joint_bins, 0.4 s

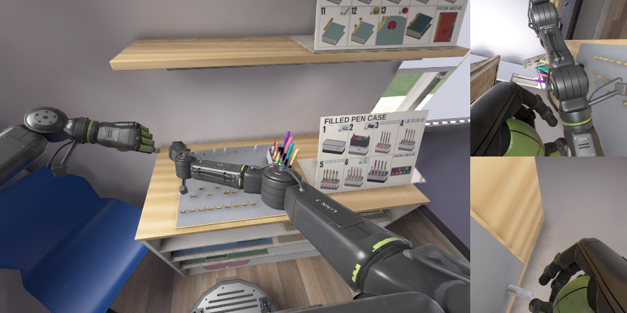R joints 63 -9 -85 54 -1 -47 8, 654 130 68, 78 -35 -51, 41 91 0, 8, tips 20 27 125, 21 61 126, 5 39 109, -9 34 64, -20 35 59. L joints 70 60 -64 90 133 -63 -104, 515 199 224, 47 -43 -78, 38 89 -26, 5, tips 22 -31 124, 21 -64 125, 5 -37 69, -9 -34 64, -20 -36 59. Torso joints 395. Base. Camera 104 -6 585, 69 -9 -72, -13 -99 0

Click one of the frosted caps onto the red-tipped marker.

128 126 127 125 127 129 131 22 128 128 128 128 128 128 128 128 128 128 128 128 128 128 128 128 128 128 128 129 128 128 12 128 128 128 128 128 128 128 128 128 128 128 128 128 128 128 128 128 128 128
